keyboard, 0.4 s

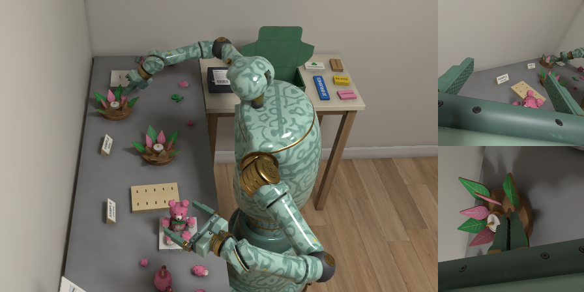R -323 1302 1668, -63 76 -14, 55 57 62, 2. L -31 1071 821, -79 8 61, 61 -5 79, 110. Base. Camera 1363, 5 69 72, 100 -7 0

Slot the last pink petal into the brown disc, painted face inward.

R> a1 r1 s18 i17 e6 l1 x2
